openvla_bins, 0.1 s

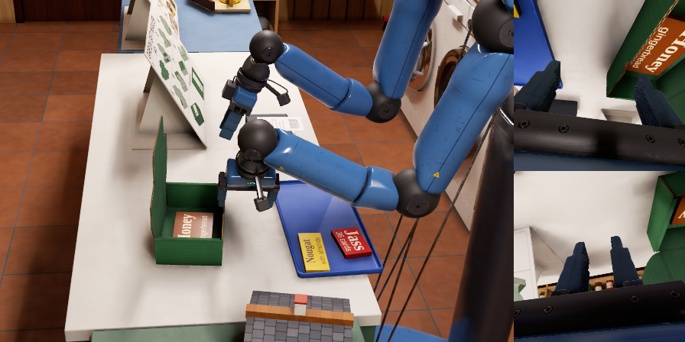R -70 -97 1851, -41 78 47, 2 52 -85, 30. L -23 59 1666, -11 52 84, -99 -3 -11, 91. Base. Camera 1017, 3 -86 -51

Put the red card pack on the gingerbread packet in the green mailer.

128 128 128 128 128 128 81 147 131 128 122 125 125 248 128 128 128
